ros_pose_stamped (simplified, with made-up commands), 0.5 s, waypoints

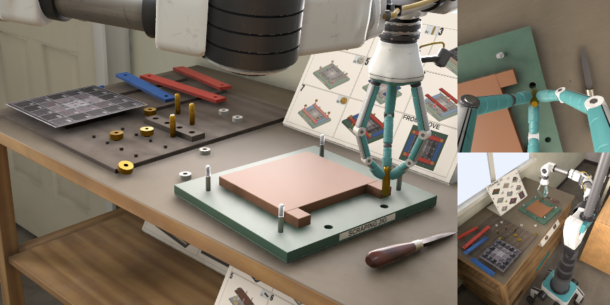R 585 -430 82, 0 0 -100, -71 -71 0, 7, tips 0 -9 199, 9 5 199, -9 5 199. Base. Camera -222 -1118 508, 55 75 -36, 81 -59 0
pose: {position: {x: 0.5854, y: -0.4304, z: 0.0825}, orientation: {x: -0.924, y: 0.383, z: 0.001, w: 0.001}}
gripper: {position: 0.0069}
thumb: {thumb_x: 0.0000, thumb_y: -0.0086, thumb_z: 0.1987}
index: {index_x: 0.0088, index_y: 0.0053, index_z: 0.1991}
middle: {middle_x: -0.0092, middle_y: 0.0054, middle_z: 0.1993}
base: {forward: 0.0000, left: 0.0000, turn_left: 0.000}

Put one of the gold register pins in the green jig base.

pose: {position: {x: 0.5866, y: -0.4313, z: 0.0671}, orientation: {x: -0.924, y: 0.383, z: -0.002, w: 0.000}}
gripper: {position: 0.0000}
thumb: {thumb_x: 0.0000, thumb_y: 0.0000, thumb_z: 0.1956}
index: {index_x: -0.0049, index_y: -0.0026, index_z: 0.1936}
middle: {middle_x: 0.0050, middle_y: -0.0027, middle_z: 0.1934}
